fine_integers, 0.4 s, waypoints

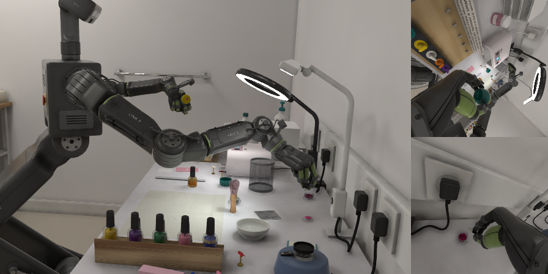R 645 -526 55, 31 -4 -95, 45 -88 18, 2, tips 15 39 124, 24 55 125, 7 57 125, -10 43 56, -22 42 51. L 483 96 241, -20 -95 25, -21 29 94, 34, tips 15 -22 124, 25 -70 126, 7 -70 125, -10 -43 56, -22 -42 51. Base. Camera -150 -1512 455, 40 89 -21, 91 -41 3
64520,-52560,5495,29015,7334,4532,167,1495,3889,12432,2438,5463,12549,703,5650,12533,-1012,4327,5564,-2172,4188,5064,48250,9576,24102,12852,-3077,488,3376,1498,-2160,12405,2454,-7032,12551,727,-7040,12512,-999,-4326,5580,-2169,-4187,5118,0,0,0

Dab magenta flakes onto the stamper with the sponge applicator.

64865,-53087,6961,26796,10718,3202,0,1696,5509,11828,2209,4571,12189,616,4917,12205,-1040,4272,5582,-2129,4187,5062,48240,9567,24119,12846,-3077,492,1898,1793,-5155,11419,2205,-5441,12137,591,-5533,11917,-1038,-4289,5568,-2115,-4155,5141,13,13,3
